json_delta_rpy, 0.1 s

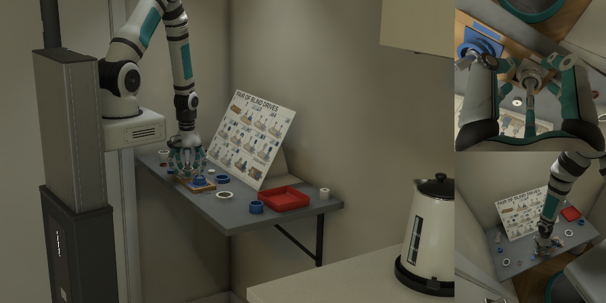R 382 149 44, 0 0 -100, 51 86 0, 71, tips 0 -44 146, 41 -14 146, 26 36 147, -26 35 146, -42 -13 146. Base. Camera -678 -1673 792, 53 79 -31, 83 -56 -1

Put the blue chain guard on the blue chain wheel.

{"arm": {"position": {"x": 0.4, "y": 0.5, "z": 13.6}}}
